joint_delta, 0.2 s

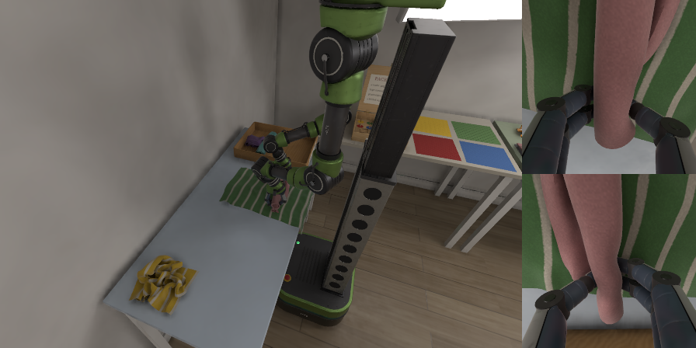R joints -24 -6 76 10 -106 16, 297 -106 828, 4 1 -100, 99 13 4, 6, tips 0 -12 145, 12 11 146, -12 12 146. L joints -28 -9 78 21 -101 34, 273 77 829, 3 1 -100, -99 -13 -3, 9, tips 0 17 145, 12 -9 145, -12 -8 145. Torso joints 844. Base. Camera 38 882 1760, 27 -70 -66, -94 -35 0

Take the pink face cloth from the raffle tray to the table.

R499502499500499501495t500512494i500490496m500491497 L502501497499500498491t500489495i500505498m500506497
